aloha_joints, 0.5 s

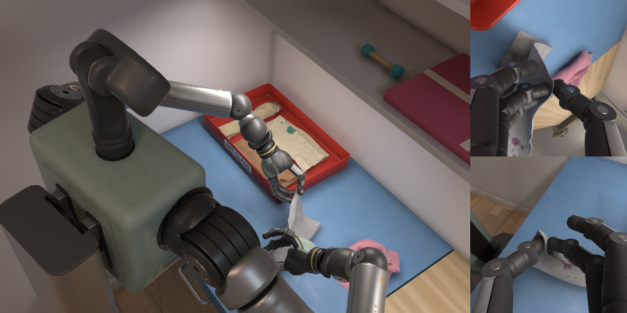R joints 6 57 -26 113 -67 19 99, 336 -139 181, -14 85 -50, 96 24 15, 0, tips 0 -11 145, 23 30 147, 0 5 143, -23 30 147. L joints 59 26 -82 77 -44 1 -101, 585 -39 119, 11 -65 -75, 61 -55 57, 0, tips 0 11 145, 23 -20 146, 0 -5 140, -23 -19 146. Torso joints 870. Base. Camera -283 -606 1349, 50 47 -73, 69 -73 1
[1.038, 0.452, -1.428, 1.338, -0.766, 0.022, -1.767, 0.00, 0.000, 0.011, 0.145, 0.023, -0.020, 0.146, 0.000, -0.005, 0.140, -0.023, -0.019, 0.146, 0.096, 0.996, -0.446, 1.973, -1.168, 0.336, 1.722, 0.00, 0.000, -0.011, 0.145, 0.023, 0.030, 0.147, 0.000, 0.005, 0.143, -0.023, 0.030, 0.147, 0.870, 0.000, 0.000, 0.000]

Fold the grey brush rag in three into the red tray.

[0.967, 0.503, -1.406, 1.388, -0.756, -0.041, -1.645, 0.00, 0.000, 0.008, 0.144, 0.023, -0.020, 0.146, 0.000, 0.002, 0.136, -0.023, -0.019, 0.146, 0.097, 0.995, -0.446, 1.973, -1.169, 0.336, 1.722, 0.00, 0.000, -0.007, 0.144, 0.023, 0.030, 0.147, 0.000, -0.002, 0.139, -0.023, 0.030, 0.148, 0.870, 0.000, 0.000, 0.000]
